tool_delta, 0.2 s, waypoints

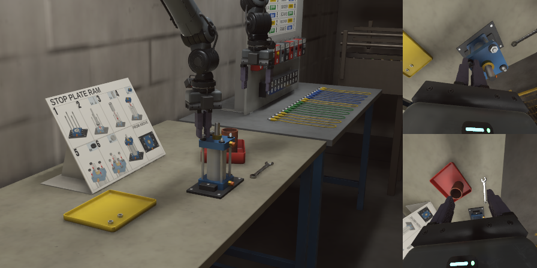R 187 310 1748, 0 100 0, 90 0 -44, 76. L 8 395 1459, 0 100 0, 96 0 29, 12. Base. Camera 564, 0 26 96, 100 -1 0

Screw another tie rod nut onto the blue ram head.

R501500500500500500500 L501500500500500558496 B500500500
